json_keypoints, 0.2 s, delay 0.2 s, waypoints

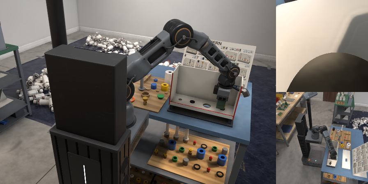R 382 -414 79, -1 0 -100, -100 4 1, 32. Base. Camera -730 -365 701, 83 29 -48, 35 -94 3
{"arm": {"points": [382.4, -414.5, 198.6, 407.8, -415.0, 78.4, 355.7, -413.0, 78.7]}, "base": [0.0, 0.0, 0.000]}

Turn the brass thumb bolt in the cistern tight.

{"arm": {"points": [377.5, -414.9, 198.2, 400.9, -404.1, 78.1, 352.4, -425.4, 78.4]}, "base": [0.1, 0.0, 0.000]}
